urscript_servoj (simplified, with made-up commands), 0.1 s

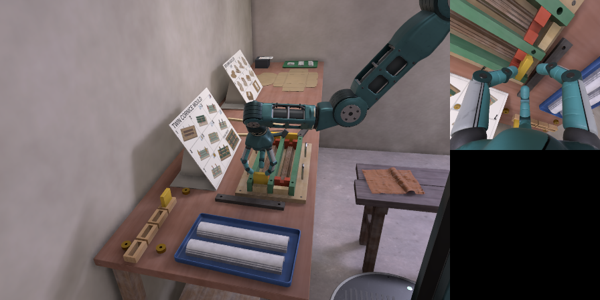R joints -10 31 64 -40 -100 -86, 544 13 105, 0 0 -100, -1 100 0, 41, tips 0 -23 152, 27 16 152, -28 16 152. Torso joints 829. Base. Camera 344 950 701, 29 -83 -47, -95 -29 -8
servoj([-0.1768, 0.5417, 1.1123, -0.6952, -1.7377, -1.4953])
rq_move(184)
set_thumb([0.000, -0.023, 0.152])
set_index([0.027, 0.016, 0.152])
set_middle([-0.028, 0.016, 0.152])
set_torso([0.829])
set_base([0.000, 0.000, 0.0000])

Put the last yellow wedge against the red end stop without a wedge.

servoj([-0.2076, 0.5217, 1.2118, -0.7059, -1.7847, -1.5643])
set_index([0.028, 0.016, 0.152])
set_base([0.000, 0.000, -0.0003])
